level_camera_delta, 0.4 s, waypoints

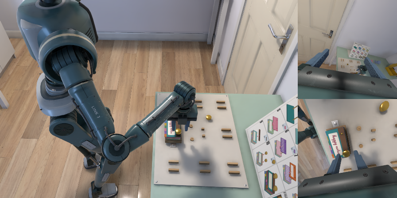R 113 837 624, 0 100 1, 100 0 -3, 40. L 9 352 1074, 86 36 -36, -27 -26 -92, 110. Base. Camera 915, -1 73 68, 100 1 0

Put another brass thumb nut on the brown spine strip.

R543500531501406498500 L500500500 B500500500
